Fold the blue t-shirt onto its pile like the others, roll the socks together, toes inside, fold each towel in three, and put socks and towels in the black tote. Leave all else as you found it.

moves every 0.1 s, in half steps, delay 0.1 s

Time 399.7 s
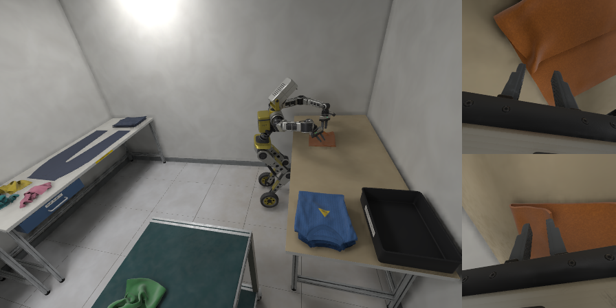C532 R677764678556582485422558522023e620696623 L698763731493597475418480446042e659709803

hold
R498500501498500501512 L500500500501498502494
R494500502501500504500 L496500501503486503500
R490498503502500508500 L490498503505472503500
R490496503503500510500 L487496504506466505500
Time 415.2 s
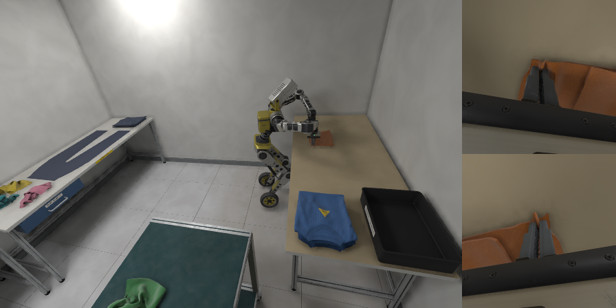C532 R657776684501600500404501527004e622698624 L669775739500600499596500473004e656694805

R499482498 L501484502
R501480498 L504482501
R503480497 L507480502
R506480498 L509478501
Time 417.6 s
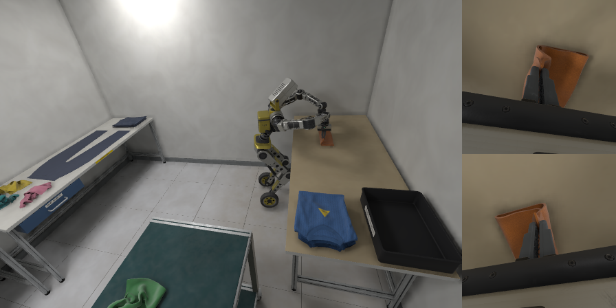C532 R678758680501600500404501527004e626692630 L691758735500600499596500473004e656691798

R525510494 L529510499
R524512495 L525514499
R521516494 L523516499
R519518494 L521518500
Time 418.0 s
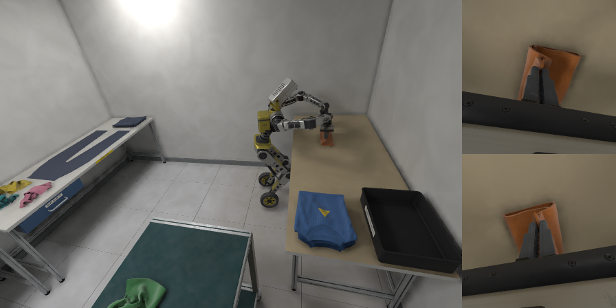C532 R683761679501600500404501527004e629694632 L696761734500600499596500473004e657694794

R519518494 L521518500
R519520494 L521518500
R517520495 L519518500
R515518493e509502508 L516518499
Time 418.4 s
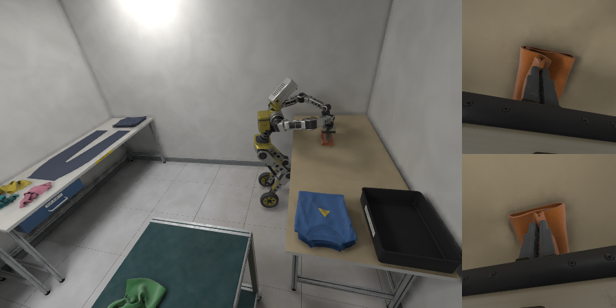C532 R687764678501600500404501527004e631696633 L700765733500600499596500473004e658698791

R513518494 L515518500
R511518495 L513520500
R510520497 L513518502
R508512498 L509510503
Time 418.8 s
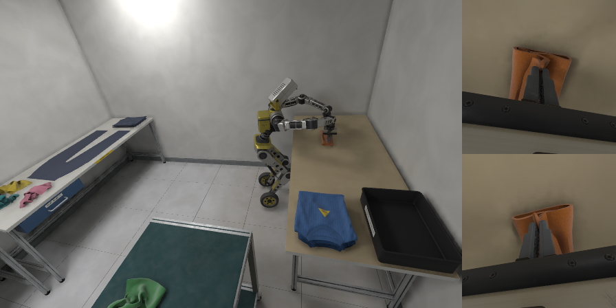C532 R690768677501600500404501527004e633697635 L703769733500600499596500473004e658701788

hold
hold
hold
R496500499 L499500504
R492498500 L495498504
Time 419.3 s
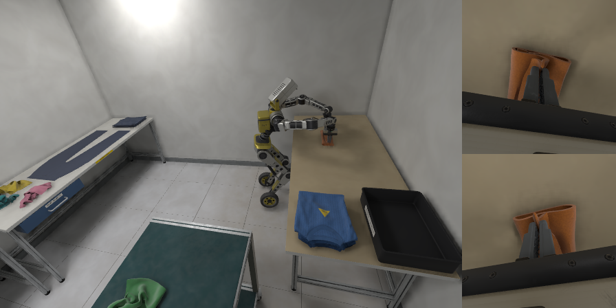C532 R690769677501600500404501527004e634698635 L704769733500600499596500473004e658702788

R492498500 L495498504
R492498500 L495498506
L497498505
hold
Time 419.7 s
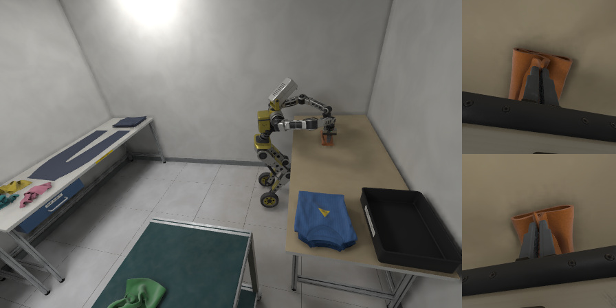C532 R689769678501600500404501527004e633697635 L702769733500600499596500473004e658701789

hold
hold
R500500500500500500540 L501502502502500499540
R500500500500500500540 L501502502502500499540
R499500498500500500540 L501500502501500502540
